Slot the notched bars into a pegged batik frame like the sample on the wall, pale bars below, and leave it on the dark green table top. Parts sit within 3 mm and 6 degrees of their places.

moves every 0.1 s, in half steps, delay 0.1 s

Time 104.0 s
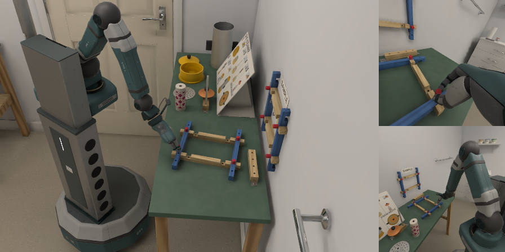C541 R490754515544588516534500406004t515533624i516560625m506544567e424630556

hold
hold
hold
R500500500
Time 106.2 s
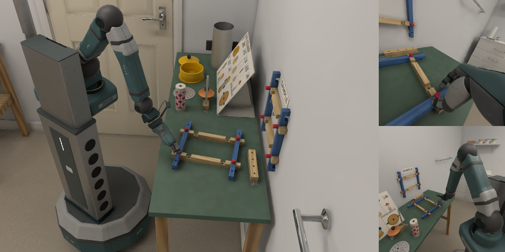C541 R490756515544588516534500406020t515523624i516571625m506544569e425631556

R474382520494486515500
R471386524494484515500
R476410521495486513500
R484440514496490509500
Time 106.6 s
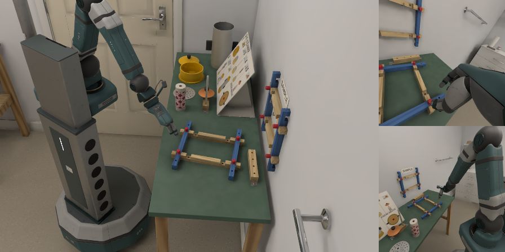C541 R484732519535592516542499409022t515521624i516572625m506544574e405618571

R492472506499494506500
R500492502
hold
hold
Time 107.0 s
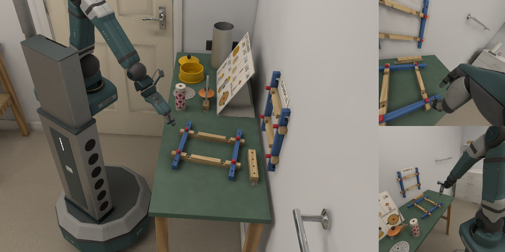C541 R481724521530594516547500412022t515521624i516572625m506544574e398616577

hold
hold
hold
hold
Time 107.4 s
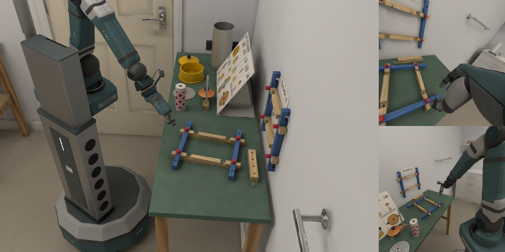C541 R482724521530594516547500412022t515521624i516572625m506544574e398616577

hold
hold
hold
hold
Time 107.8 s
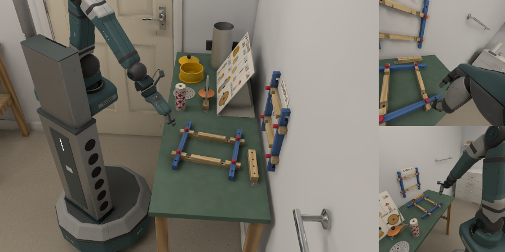C541 R482724521530594516547500412022t515521624i516572625m506544574e398616577

done
